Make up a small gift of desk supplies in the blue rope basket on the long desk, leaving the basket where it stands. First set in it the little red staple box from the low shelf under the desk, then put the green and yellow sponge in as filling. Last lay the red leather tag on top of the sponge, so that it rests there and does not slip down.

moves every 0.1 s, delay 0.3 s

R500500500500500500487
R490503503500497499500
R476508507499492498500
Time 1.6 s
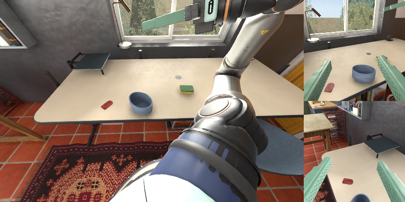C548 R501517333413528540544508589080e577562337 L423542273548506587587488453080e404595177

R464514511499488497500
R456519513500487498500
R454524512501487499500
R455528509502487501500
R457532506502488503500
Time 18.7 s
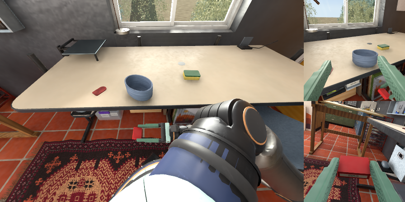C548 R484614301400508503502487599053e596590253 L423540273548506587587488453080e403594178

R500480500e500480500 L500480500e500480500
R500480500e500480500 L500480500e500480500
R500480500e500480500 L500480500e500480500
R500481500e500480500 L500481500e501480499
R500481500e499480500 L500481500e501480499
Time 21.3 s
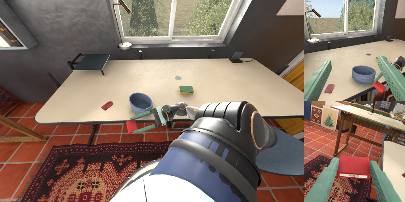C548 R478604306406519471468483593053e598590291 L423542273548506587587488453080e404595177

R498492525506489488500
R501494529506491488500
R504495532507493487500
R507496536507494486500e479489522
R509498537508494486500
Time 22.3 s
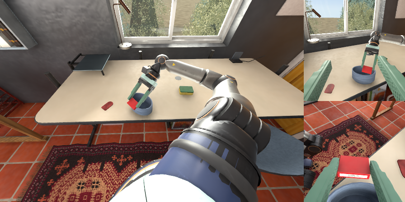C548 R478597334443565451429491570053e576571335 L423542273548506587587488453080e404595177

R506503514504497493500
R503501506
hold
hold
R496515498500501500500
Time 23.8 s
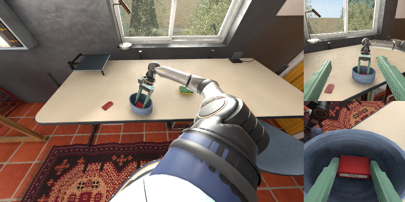C548 R482623348462582456424500565053e566579337 L423542273548506587587488453080e404595177

hold
hold
R501485501
R502469503
R503458504
R507456505500501499520
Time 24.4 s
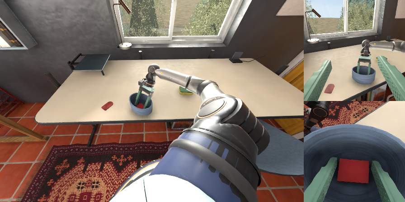C548 R482625348463582456424500565060e565580337 L423542273548506587587488453080e404595177

R520464514501505497500
R534475521502508496500
R544486524501509495500
R548492523500510494500
R550495522500511494500
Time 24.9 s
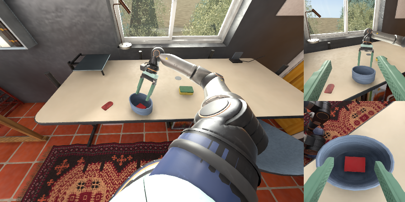C548 R489605353463583460428501569075e568572339 L423542273548506587587488453080e404595177

R551497521499511495500
R551500521498511495500
R549502522498513496500
R548505524500515497500
R547506527501516498500
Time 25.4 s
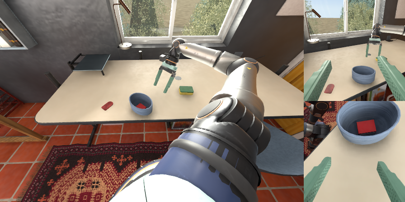C548 R515601365463587467443508582080e584552333 L423542273548506587587488453080e404595177

R547508527502516499500
R547510526503517499500
R548511523504518499500
R547511519504518500500
R545512515504518501500
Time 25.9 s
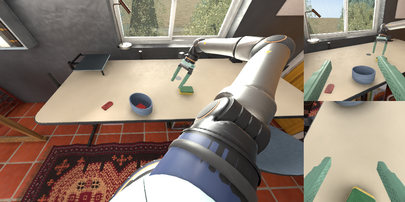C548 R542604379458588479469509595080e589534327 L423542273548506587587488453080e404595177

R542513512504517501500
R534511507503513501500
R524508504502509501500
R512505502501505500500
hold
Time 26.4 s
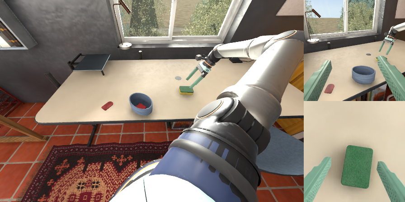C548 R566611387453588499502502600080e592530323 L423542273548506587587488453080e404595177

hold
R500500500
hold
R499502500
R495512501
R491523502500499500500
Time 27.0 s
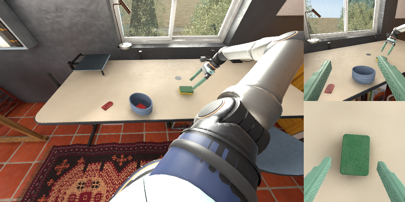C548 R571612388453588504508500600080e593530322 L423542273548506587587488453080e404595177

R491526502
R492523501
R493520500
R495517500
R497510500
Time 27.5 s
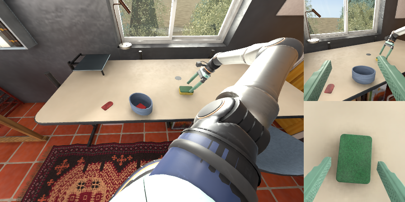C548 R567621389453588503507500600080e592534324 L423542273548506587587488453080e404595177

hold
R500500500
R500500501500500500467
R500500500
hold
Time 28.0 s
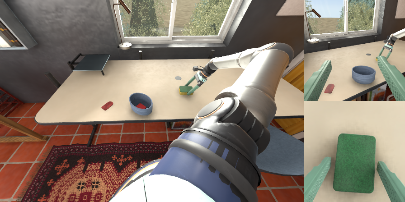C548 R565627389453588503507500600080e592538326 L423542273548506587587488453080e404595177

hold
hold
hold
hold
hold
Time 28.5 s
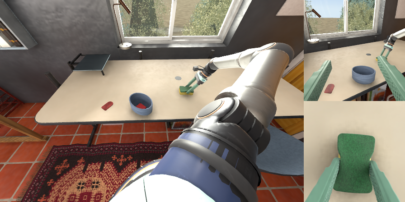C548 R565627389453588503507500600049e592538326 L423542273548506587587488453080e404595177

R500490500
R498480501
R488475502498500500500
R476477503496501500500
R463485503494502499500
R453493502492503499500
R448495500492504499500
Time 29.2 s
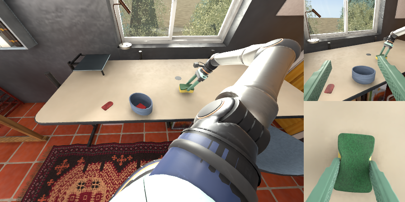C548 R563620389453588502507501600048e592535325 L423542273548506587587488453080e404595177

R449492497493506498500
R450488493494507497500
R451486490496507496500
R453483487498508496500
R456481485499509496500
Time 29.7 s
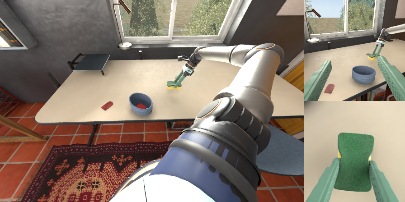C548 R539614390455589494514514598048e589540329 L423542273548506587587488453080e404595177

R457479481501509496500
R460480478502510496500
R462481473503511497500
R464485470503512497500
R466488466504513496500
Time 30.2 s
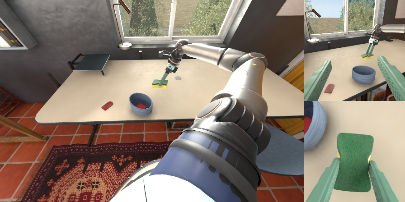C548 R514605382461592497529516594048e586548332 L423542273548506587587488453080e404595177

R468491464505514496500
R471494462506514498500
R475497463505513499500
R482498469504511499500
R487498479503508499500
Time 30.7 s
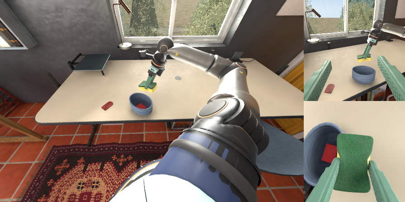C548 R494597365468594512550506586048e579560336 L423542273548506587587488453080e404595177

R493499489502504500500
R498500496
hold
hold
R499509500496500496500
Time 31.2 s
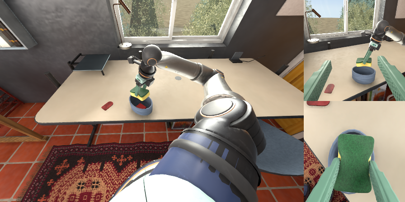C548 R485595351473593524564499577048e567568341 L423542273548506587587488453080e404595177

R498519499492501493500
R497530499493501493500
R499537500496500496500
R500536499
R500528500
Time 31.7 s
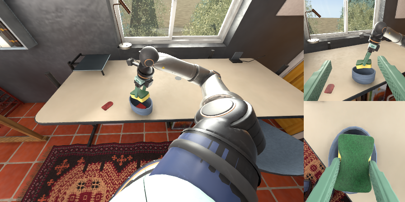C548 R485600350478596519565500576048e564570341 L423542273548506587587488453080e404595177

R500521500
R500516500500501500521
R500508500
R500503500
hold
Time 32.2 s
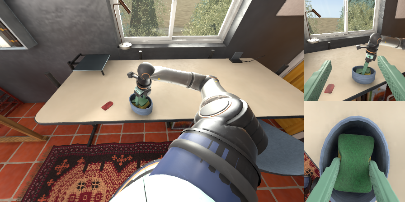C548 R484616350481597515565500576048e565575339 L423542273548506587587488453080e404595177

hold
hold
R501485498
R502471498500499500493
R496467501499495501500
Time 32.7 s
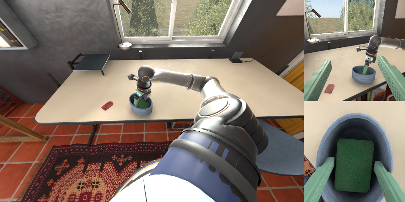C548 R484619350481597515565501576069e565576339 L423542273548506587587488453080e404595177

R489471504497490502500
R481481508496487503500
R476491511496485504500
R474497511496483505500
R475498510496483505500
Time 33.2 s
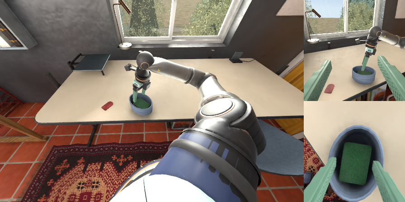C548 R482605351478597511557504582062e562573341 L423542273548506587587488453080e404595177

R476499509497483505500
R476500509497483506500
R476502508497483506500
R477504507497484506500
R477505507498484507500
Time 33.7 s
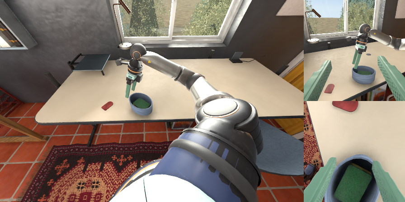C548 R468603357469595496529514595062e552575343 L423542273548506587587488453080e404595177

R477507506498484507500
R478508505498484507500
R478510504498483507500
R478512503499484508500
R478513502500484508500
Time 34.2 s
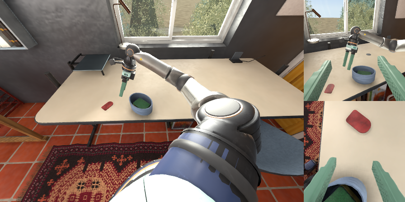C548 R456606360462590480496520598062e540576343 L423542273548506587587488453080e404595177

R479513501500484508500
R479513500500484508500
R480514499501484509500
R480514497502485509500
R481514495502485509500
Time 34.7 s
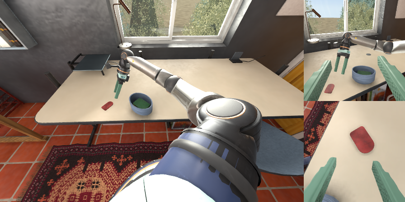C548 R444612362458584466464519591062e528577342 L423542273548506587587488453080e404595177

R481514494502485509500
R482514493503485509500
R484513493504486508500
R489510494503489506500
R493507495502493504500
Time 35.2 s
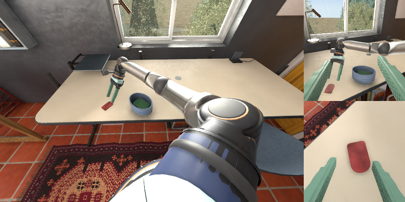C548 R433620359456578455437509577062e514576339 L423542273548506587587488453080e404595177

R496504497501496502500
hold
hold
hold
hold
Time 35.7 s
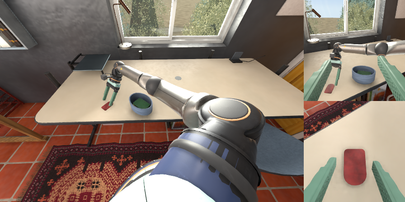C548 R429624357457576452425500567062e506574336 L423542273548506587587488453080e404595177

hold
R500501500
R499503500501500500500
R499505499501500499500
R498506499501500499500
R498506499501500499500
R498505499501500499500
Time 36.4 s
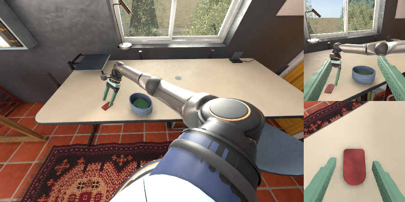C548 R429625357457577452426500567062e505574335 L423542273548506587587488453080e404595177

R498505499501500499500
R498505498
R499504498
R499503499
R499503500
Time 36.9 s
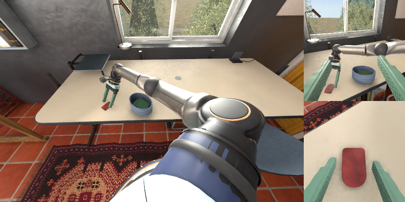C548 R428628356459578454426500567062e504574334 L423542273548506587587488453080e404595177

R500503500
R500503500
R500503500
R500503500
R500503500
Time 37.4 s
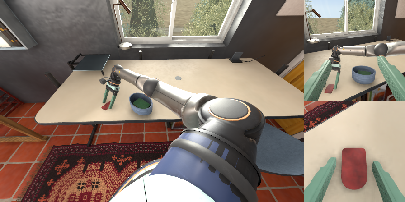C548 R427630356459579454426500567062e503574334 L423542273548506587587488453080e404595177

R500500500
hold
hold
hold
hold
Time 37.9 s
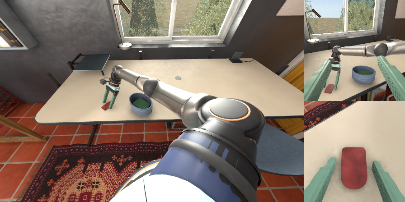C548 R427630356459578454426500567062e503574334 L423542273548506587587488453080e404595177

hold
R500500500500500500468
hold
hold
hold
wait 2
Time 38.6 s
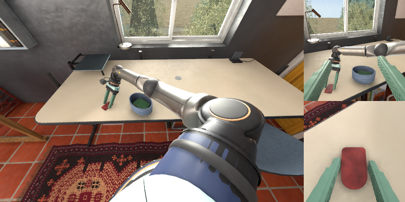C548 R427630356459579454426500567045e503574334 L423542273548506587587488453080e404595177

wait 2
R500490500
R501480499
R504470496498502500500
R508465492494503500500
R516465487489505501500
R525467482486507502500
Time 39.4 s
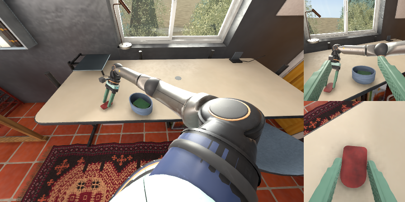C548 R427626356459579454426500567044e505574335 L423542273548506587587488453080e404595177

R534470482486509503500
R539473485488510504500
R543476488492511505500
R545478491496512505500
R547482494500512504500e568502491
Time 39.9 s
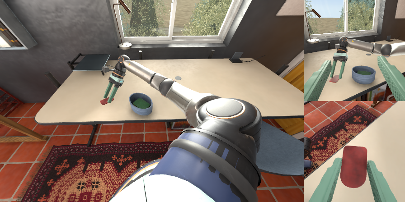C548 R438608348451568446434511574044e525581340 L423542273548506587587488453080e404595177

R548486498503513502500e567493488
R548493503507513498500
R547499506509512495500
R542505508509509491500
R536509510509507489500
